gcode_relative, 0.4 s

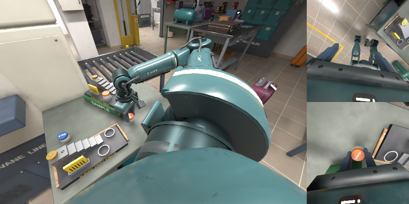R 310 -341 48, 1 -1 -100, -1 100 -1, 35. L 307 173 296, 0 0 -100, 0 -100 0, 110. Base. Head -65 43. Camera 64 -76 470, 30 -66 -69, -91 -42 0

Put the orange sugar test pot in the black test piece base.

T1 G91 G1 X14.7 Y70.0 Z28.7 A0.1 B-0.2 C-30.4 S26.7
